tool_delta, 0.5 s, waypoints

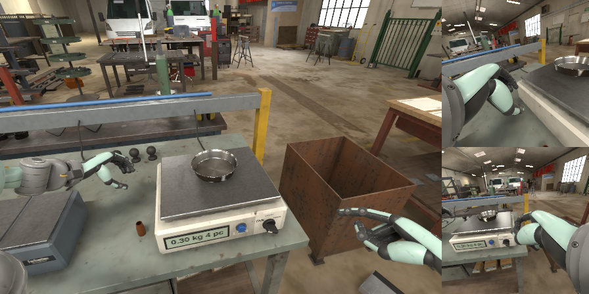R 233 351 216, -62 73 27, 15 -23 96, 0, tips 33 78 95, 29 110 121, 6 40 64, -10 38 59. L -283 411 482, 47 85 24, -4 30 -95, 42, tips 15 -19 124, 21 -75 125, 4 -75 125, -12 -76 122. Camera 578, 0 54 84, 100 1 0

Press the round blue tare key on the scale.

R444493609496495469501t500500500m500500500r500500500 L462555535490504459501t500500500i500500500m500500500r500500500
